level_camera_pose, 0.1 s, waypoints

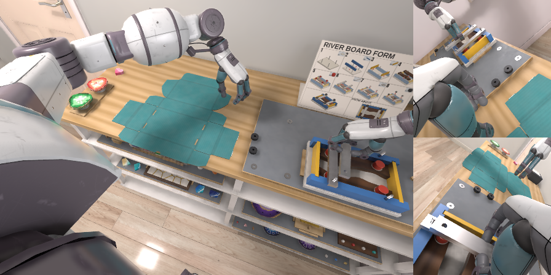R 451 566 350, 0 100 1, -91 0 42, 10, tips 25 36 133, 27 77 135, 9 56 79. L 90 530 578, 0 100 0, -84 0 55, 34, tips 21 -31 154, 30 -85 155, 5 -85 155. Base. Camera 675, 0 81 59, 100 0 0
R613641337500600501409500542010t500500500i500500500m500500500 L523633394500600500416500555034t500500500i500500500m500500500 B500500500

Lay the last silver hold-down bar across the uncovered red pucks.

R634641325500600500408500540000t501510496i502489494m500499501 L523633394500600500416500555035t499501500i501499500
